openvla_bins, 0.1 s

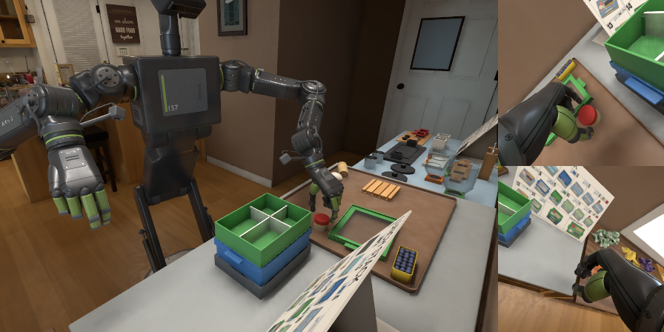R -289 97 519, -4 89 45, 60 38 -70, 16, tips 15 31 124, 24 62 125, 6 63 125, -10 40 66, -21 39 60. L 220 141 812, 0 91 40, -61 -32 72, 37, tips 15 -11 124, 15 -83 125, 6 -44 74, -10 -41 66, -22 -39 59. Base. Camera 512, 0 -92 -40

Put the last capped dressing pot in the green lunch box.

128 128 128 128 128 128 44 128 128 128 128 128 128 128 128 128 128 128 128 128 128 128 128 130 129 128 128 128 99 128 130 128 128 126 128 128 128 129 128 129 128 128 128 128 128 128 128
